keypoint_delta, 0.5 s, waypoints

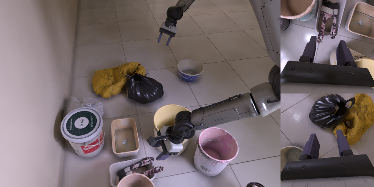R 134 623 1037, -36 80 -47, -93 -28 24, 42. L 72 709 380, -45 89 -9, -25 -4 97, 47. Base. Camera 953, 0 71 70, 100 0 0

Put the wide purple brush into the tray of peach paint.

R500500500499500499499499499 L533550488485491500473486497 B500500500
